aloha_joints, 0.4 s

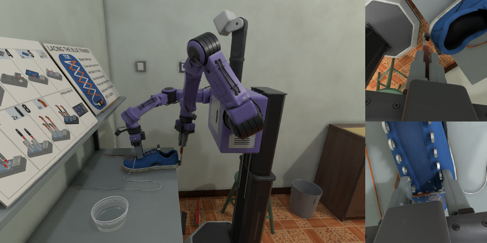R joints 89 18 81 80 -49 -104 -92, 498 -36 83, -17 -2 -99, -12 99 0, 48. L joints 150 -5 59 127 -37 -46 153, 279 -30 143, 11 1 -99, 71 -70 8, 9. Torso joints 739. Base. Camera 321 885 567, -4 -95 -31, -100 4 2
[2.616, -0.080, 1.024, 2.218, -0.640, -0.803, 2.664, 0.10, 1.546, 0.317, 1.418, 1.401, -0.854, -1.823, -1.614, 0.51, 0.739, 0.000, 0.000, 0.000]

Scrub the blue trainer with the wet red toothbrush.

[2.566, 0.053, 0.939, 2.257, -0.737, -0.780, 2.524, 0.00, 1.540, 0.312, 1.412, 1.395, -0.854, -1.816, -1.599, 0.40, 0.738, 0.000, 0.000, 0.000]
